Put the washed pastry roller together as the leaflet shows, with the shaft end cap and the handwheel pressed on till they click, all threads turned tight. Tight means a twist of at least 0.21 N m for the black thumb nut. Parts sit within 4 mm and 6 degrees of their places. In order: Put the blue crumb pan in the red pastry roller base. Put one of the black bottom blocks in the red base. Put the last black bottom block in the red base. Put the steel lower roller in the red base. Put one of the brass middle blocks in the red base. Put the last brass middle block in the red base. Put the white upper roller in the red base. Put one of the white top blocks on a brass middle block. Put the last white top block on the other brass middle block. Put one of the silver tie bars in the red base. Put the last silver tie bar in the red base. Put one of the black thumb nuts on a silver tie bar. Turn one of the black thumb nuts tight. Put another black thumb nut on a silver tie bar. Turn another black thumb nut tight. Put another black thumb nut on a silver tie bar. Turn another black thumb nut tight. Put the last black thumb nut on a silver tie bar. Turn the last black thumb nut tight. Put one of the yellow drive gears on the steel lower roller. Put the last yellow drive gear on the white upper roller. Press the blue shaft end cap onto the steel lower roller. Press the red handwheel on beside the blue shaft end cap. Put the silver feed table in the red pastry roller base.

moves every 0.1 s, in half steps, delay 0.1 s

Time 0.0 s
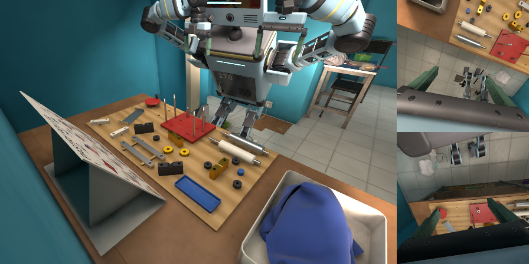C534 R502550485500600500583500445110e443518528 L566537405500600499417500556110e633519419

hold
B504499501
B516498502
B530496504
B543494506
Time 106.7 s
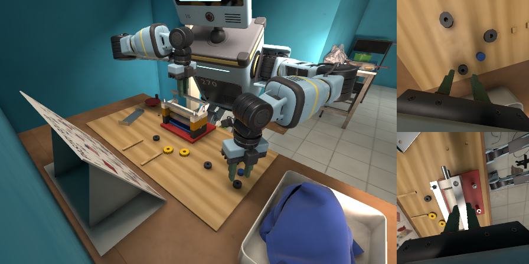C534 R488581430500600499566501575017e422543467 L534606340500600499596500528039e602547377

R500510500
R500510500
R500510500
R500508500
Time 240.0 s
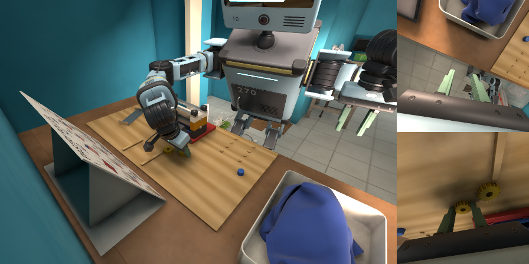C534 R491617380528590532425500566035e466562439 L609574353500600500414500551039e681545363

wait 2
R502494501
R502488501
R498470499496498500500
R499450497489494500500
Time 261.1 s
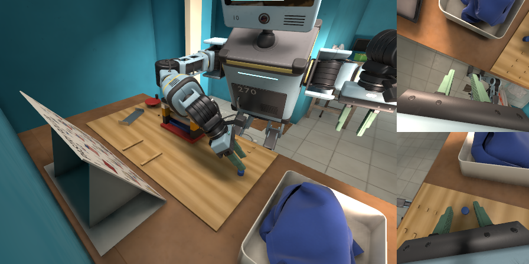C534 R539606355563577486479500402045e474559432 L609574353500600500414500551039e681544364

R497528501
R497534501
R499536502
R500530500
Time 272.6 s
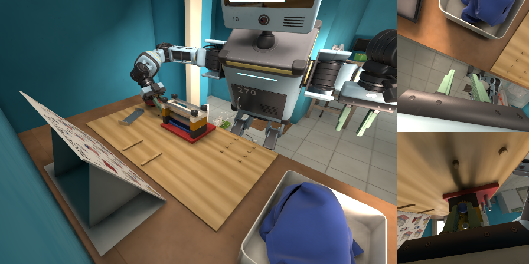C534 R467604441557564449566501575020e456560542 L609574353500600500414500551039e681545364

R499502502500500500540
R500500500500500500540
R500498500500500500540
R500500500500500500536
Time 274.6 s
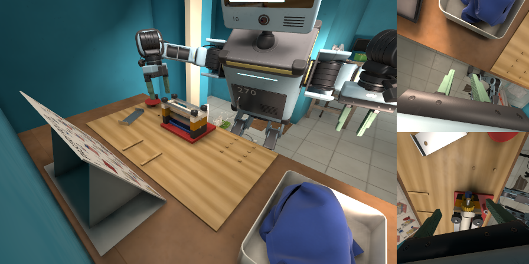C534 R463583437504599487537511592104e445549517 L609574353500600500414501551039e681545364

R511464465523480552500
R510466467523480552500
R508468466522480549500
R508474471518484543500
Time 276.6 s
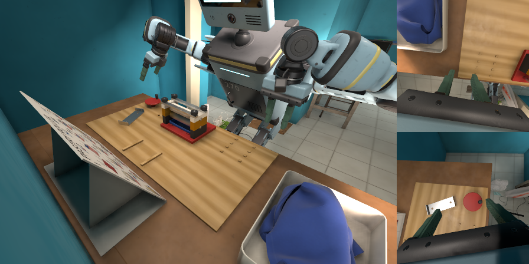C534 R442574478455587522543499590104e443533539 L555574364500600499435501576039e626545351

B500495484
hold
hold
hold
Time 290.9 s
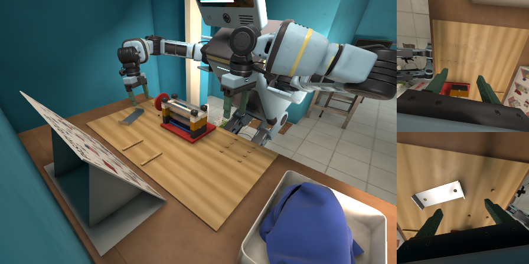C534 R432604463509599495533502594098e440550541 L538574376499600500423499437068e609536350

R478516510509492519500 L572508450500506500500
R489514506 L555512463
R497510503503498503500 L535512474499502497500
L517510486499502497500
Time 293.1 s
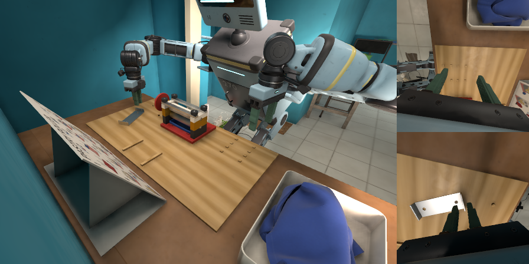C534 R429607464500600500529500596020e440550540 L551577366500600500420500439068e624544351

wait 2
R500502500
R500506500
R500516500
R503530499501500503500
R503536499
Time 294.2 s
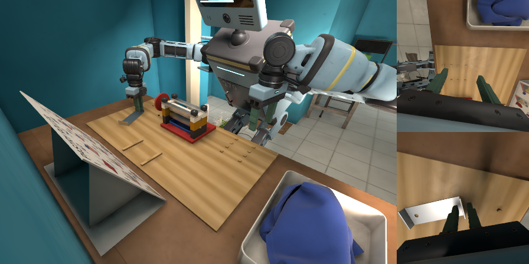C534 R429616464499600501529500596020e439553540 L551577366500600500420500439068e624543351

hold
R500500500500500500480
hold
hold
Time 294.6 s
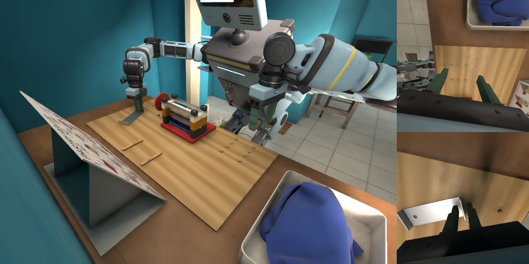C534 R429617464499600501529500596009e439553540 L551577366500600500420500439068e624544351

hold
hold
R500494500
R500486500
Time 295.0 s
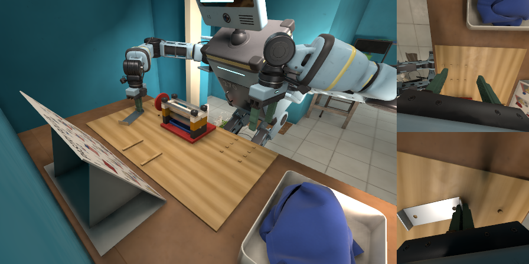C534 R429616464499600501529500596003e439553540 L551577366500600500420500439068e624544351

R498466499
R500444500
R501418498
R500398500
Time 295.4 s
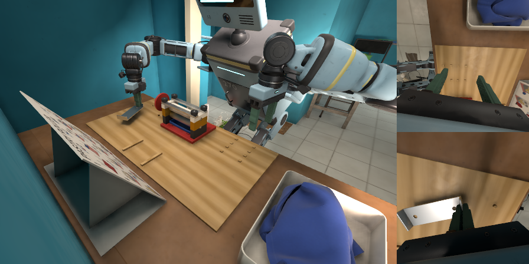C534 R429604464499600501529500596003e440549540 L551577366500600500420500439068e624544351

R508394497500496500500
R518398495500490500500e507452488
R538416488501480498500
R560438482501468498500
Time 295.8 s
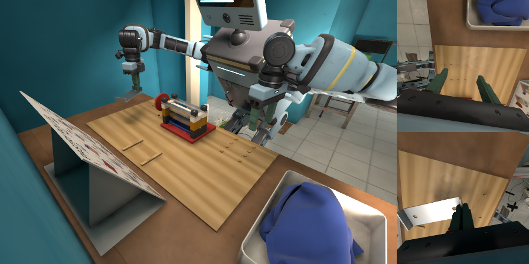C534 R432584464499600501524500597003e441541539 L551578366500600500420500439068e624544351

R581460474500454500500
R598476471500446500500
R608486468501440498500
R610488467499440497500e506480452
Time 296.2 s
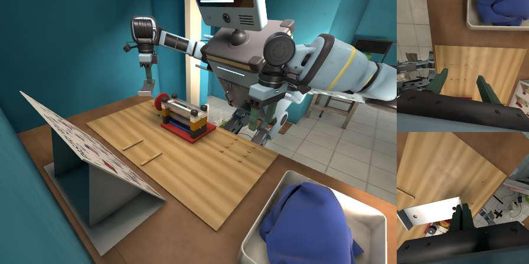C534 R451577458499600501487499599003e442536533 L551577366500600500420500439068e624544351

R611488465499440497500
R610488467500440500500
R600500470500444500500
R588516473499452497500
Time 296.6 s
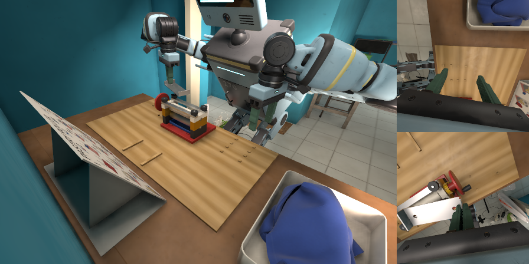C534 R475574450498600501444498583003e443532520 L551577366500600500420500439068e624544351

R565542480499464497500
R541566487499478497500 L499500502
R520576494499488497500e494534484
R508574497e496530489
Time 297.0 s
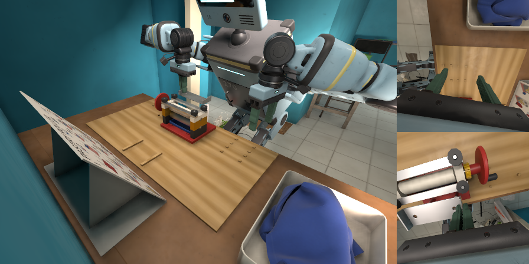C534 R488587446500600500425499566003e444537509 L551578367500600500420500439068e624544351

R503556499 L500500500
R500534500
R499514502
hold
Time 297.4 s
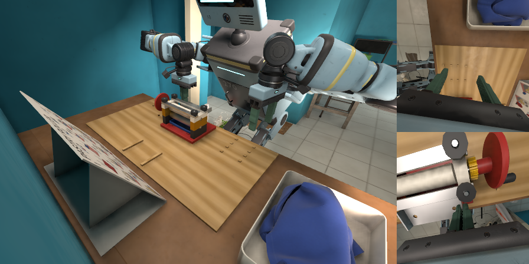C534 R488596446500600500425500566003e443541508 L551578367500600500420500439068e624543351

R500500500
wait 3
R500502500
R501504503497500501500
R501506503
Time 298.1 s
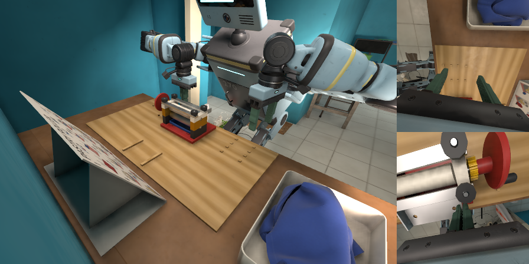C534 R488597446499600499425500566003e443542508 L551578366500600500420500439068e624544351

R500508500499500502500
R500510500
R500510500
R500510500
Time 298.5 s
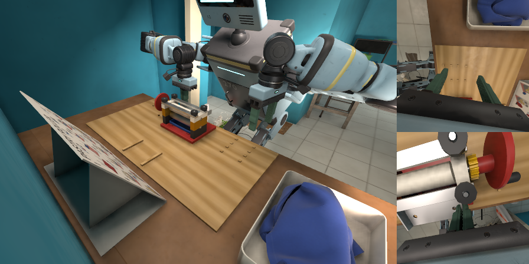C534 R488599446498600499425499566003e443543508 L551578366500600500420500439068e624544351

R500510500
R500510500
R500510500
R500510500
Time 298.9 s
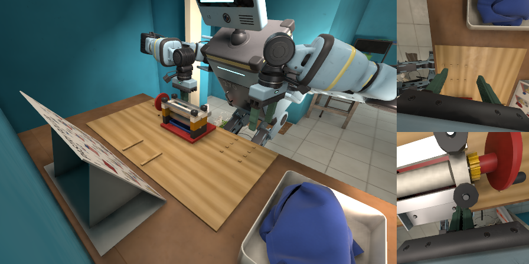C534 R488601446498600499425499566003e443544508 L551578366500600500420500439068e624544351

R500508500
R500506500
hold
hold
R500500500
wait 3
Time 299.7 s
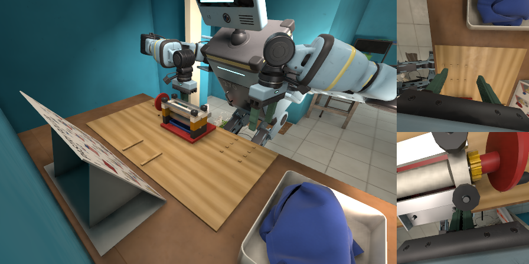C534 R488602446499600499425499566003e443545508 L551578367500600500420500439068e624544351

R500500500500500500510
R500500500500500500508
hold
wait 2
R500494500
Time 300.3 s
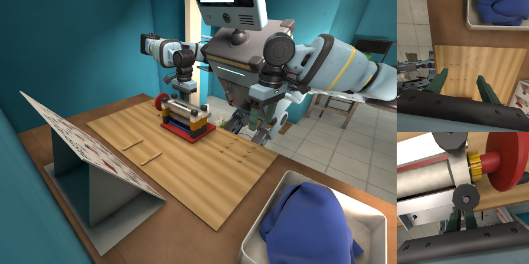C534 R488602446499600499425499566011e443545508 L551578367500600500420500439068e624544351

R500486500
R498468504
R495452507
R496464505
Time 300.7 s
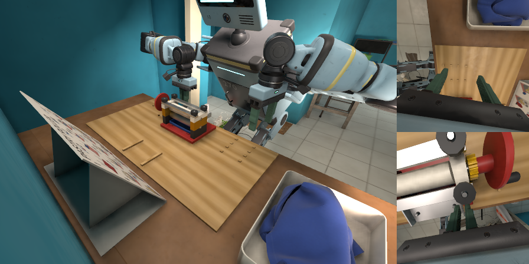C534 R487595447499600499425500566011e443541509 L551578366500600500420500439068e624544351

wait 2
R500500500
hold
R497498503500502500540
R492496509500502500540
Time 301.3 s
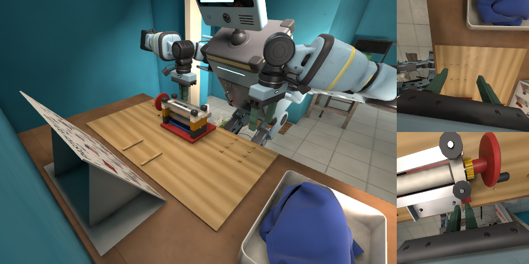C534 R487594447499600499425500566011e443541510 L551578367500600500420500439068e624544351

R483490523500500500540
R469484541500502500540
R455478559500504500529
R444472574e493494602
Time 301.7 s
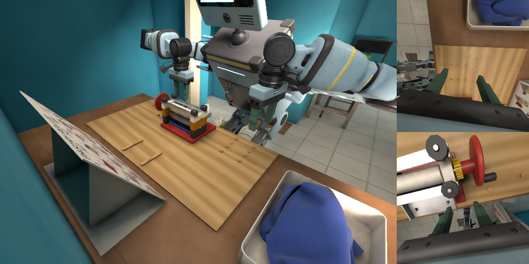C534 R482591454499600499426500568063e441541522 L551578366500600500420500439068e624544351

R436468581503504499500
R435468585503504499500
R435470585502504501500
R436470588502504501500
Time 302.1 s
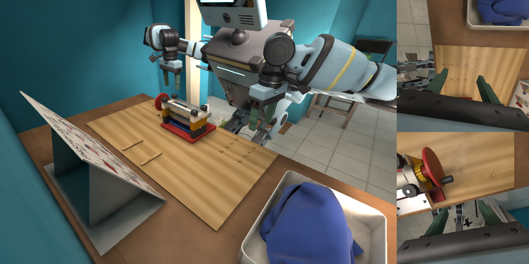C534 R468584472499600500428500570070e442542546 L551578366500600500420500439068e624544351

R435470585501504498500
R437472579501504498500e529514589
R446480570502504501500e528510571
R458490556e523510552
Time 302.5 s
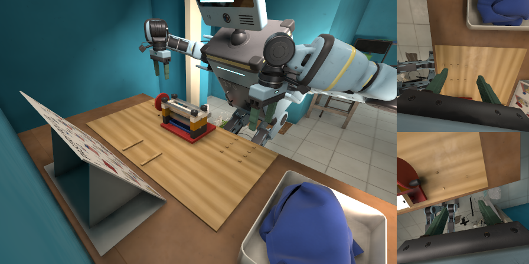C534 R455578491500600500430500572070e448545566 L551578367500600500420500439068e624543351

R471498537502502501500
R483504519
R493504506
R499502502
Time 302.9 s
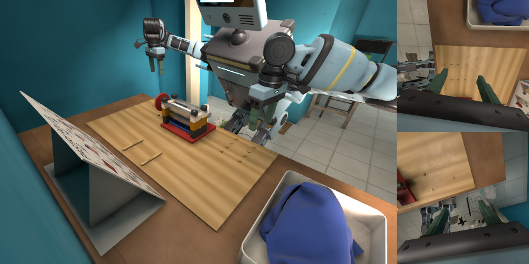C534 R449578498500600500431500573070e450546570 L551578367500600500420500439068e624544351

hold
R500500500
hold
hold
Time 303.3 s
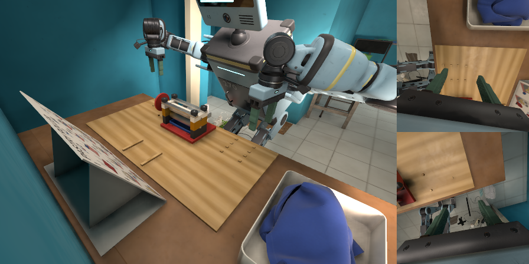C534 R449578498500600501431499573070e451547571 L551578367500600500420500439068e624544351

hold
hold
hold
hold
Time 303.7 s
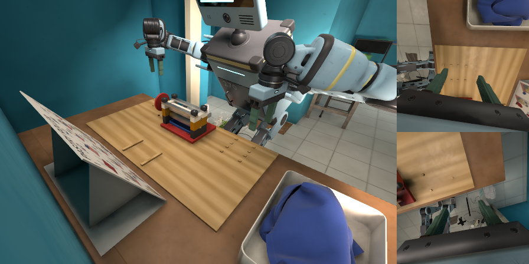C534 R449578498500600501431499573070e451547571 L551578367500600500420500439068e624544351

done
